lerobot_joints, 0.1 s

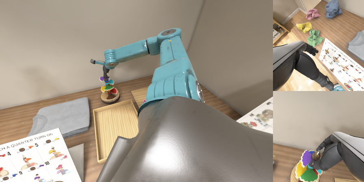R joints -30 96 18 103 45 -55 112, 482 -566 224, 36 12 -93, 37 -93 3, 22, tips 15 21 124, 15 73 125, 6 44 72. L joints 89 12 -38 62 50 -115 65, 586 131 405, -31 -40 -86, -79 -40 47, 96, tips 15 12 123, 21 -106 124, 4 -106 125. Torso joints 349. Base. Head -71 43. Camera 81 -78 630, 24 -69 -69, -94 -33 0
{"right_j1.pos": -29.9, "right_j2.pos": 95.5, "right_j3.pos": 17.8, "right_j4.pos": 103.1, "right_j5.pos": 45.1, "right_j6.pos": -55.0, "right_j7.pos": 112.2, "right_grip.pos": 23, "right_thumb_x.pos": 14.6, "right_thumb_y.pos": 21.3, "right_thumb_z.pos": 124.2, "right_index_x.pos": 15.5, "right_index_y.pos": 72.6, "right_index_z.pos": 125.4, "right_middle_x.pos": 6.1, "right_middle_y.pos": 43.7, "right_middle_z.pos": 71.8, "left_j1.pos": 89.2, "left_j2.pos": 12.0, "left_j3.pos": -38.1, "left_j4.pos": 61.8, "left_j5.pos": 50.1, "left_j6.pos": -115.2, "left_j7.pos": 65.1, "left_grip.pos": 100, "left_thumb_x.pos": 15.2, "left_thumb_y.pos": 12.0, "left_thumb_z.pos": 123.1, "left_index_x.pos": 21.2, "left_index_y.pos": -105.7, "left_index_z.pos": 124.2, "left_middle_x.pos": 4.1, "left_middle_y.pos": -106.2, "left_middle_z.pos": 125.3, "t1.pos": 349.2, "forward.pos": 0.0, "left.pos": 0.0, "turn_left.pos": 0.0, "pan.pos": -70.7, "tilt.pos": 43.3}

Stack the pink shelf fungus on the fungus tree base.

{"right_j1.pos": -23.5, "right_j2.pos": 86.9, "right_j3.pos": 20.2, "right_j4.pos": 105.1, "right_j5.pos": 44.3, "right_j6.pos": -61.8, "right_j7.pos": 102.9, "right_grip.pos": 24, "right_thumb_x.pos": 15.4, "right_thumb_y.pos": 20.2, "right_thumb_z.pos": 124.2, "right_index_x.pos": 15.5, "right_index_y.pos": 73.5, "right_index_z.pos": 125.4, "right_middle_x.pos": 6.6, "right_middle_y.pos": 43.7, "right_middle_z.pos": 74.0, "left_j1.pos": 89.1, "left_j2.pos": 12.1, "left_j3.pos": -38.1, "left_j4.pos": 61.9, "left_j5.pos": 50.1, "left_j6.pos": -115.3, "left_j7.pos": 65.2, "left_grip.pos": 100, "left_thumb_x.pos": 15.2, "left_thumb_y.pos": 12.0, "left_thumb_z.pos": 123.1, "left_index_x.pos": 21.2, "left_index_y.pos": -105.7, "left_index_z.pos": 124.2, "left_middle_x.pos": 4.1, "left_middle_y.pos": -106.2, "left_middle_z.pos": 125.3, "t1.pos": 349.2, "forward.pos": 0.0, "left.pos": 0.0, "turn_left.pos": 0.0, "pan.pos": -70.6, "tilt.pos": 43.3}
